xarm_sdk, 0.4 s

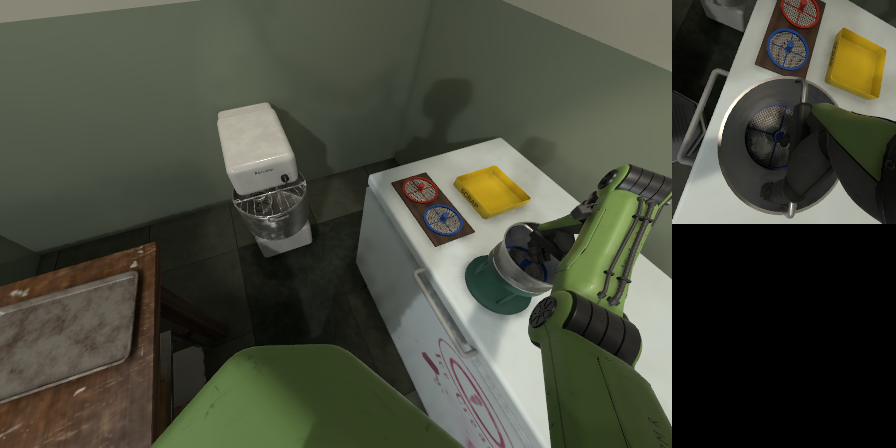R 609 -202 196, -46 -41 -79, 60 52 -61, 56, tips 20 10 124, 21 80 125, 4 80 125, -12 81 122. Base. Camera 106 40 735, 45 34 -82, 60 -80 0
arm.set_servo_cartesian([608.9, -201.6, 196.2, -142.2, 0.3, 131.3])
arm.set_gripper_position(494)
arm.move_thumb(20.4, 9.5, 124.0)
arm.move_index(20.9, 80.3, 125.0)
arm.move_middle(4.0, 80.4, 125.0)
arm.move_ring(-12.5, 80.9, 121.7)
base.move(0.0, 0.0, 0.0)

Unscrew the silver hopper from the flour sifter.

arm.set_servo_cartesian([611.2, -204.3, 191.9, -142.3, 0.0, 142.6])
arm.set_gripper_position(327)
arm.move_thumb(16.2, 26.8, 123.0)
arm.move_index(20.9, 72.3, 125.0)
arm.move_middle(4.0, 76.3, 125.0)
arm.move_ring(-12.5, 74.9, 121.7)
base.move(-0.1, 0.0, 0.1)
